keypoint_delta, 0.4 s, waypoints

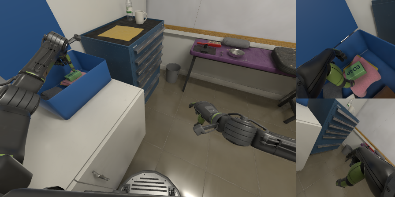R 217 456 291, -7 96 28, -12 -28 95, 54, tips 15 -1 125, 15 94 125, 7 43 74, -10 41 66, -21 39 60. L -481 379 589, -7 99 13, 84 13 -53, 72, tips 15 -3 125, 24 -90 125, 6 -90 125, -10 -40 66, -21 -39 60. Base. Head 3 49. Camera 518, 0 75 66, 100 0 0

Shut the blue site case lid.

R500500500501501496500499505i500499500r500500500l501500500 L500495498505501497499500504t500500500i500501500m500500500r500500500l500500500 B500500500 E500500
